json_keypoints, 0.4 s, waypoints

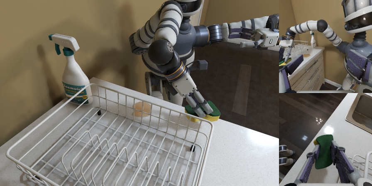R 548 -169 92, 28 57 -77, 95 -28 14, 33. L 325 95 204, -35 -93 -7, -93 36 -3, 120. Camera 914 -495 496, -75 24 -62, 29 96 1
{"right": {"points": [514.6, -237.5, 184.9, 522.6, -161.5, 88.6, 573.2, -176.3, 95.9]}, "left": {"points": [368.0, 206.8, 212.6, 260.1, 119.9, 202.0, 390.7, 69.9, 206.5]}}

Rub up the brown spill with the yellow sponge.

{"right": {"points": [442.2, -314.7, 180.6, 466.4, -244.2, 83.2, 510.9, -268.9, 89.9]}, "left": {"points": [367.9, 206.6, 212.6, 260.1, 119.6, 202.0, 390.9, 69.7, 206.5]}}
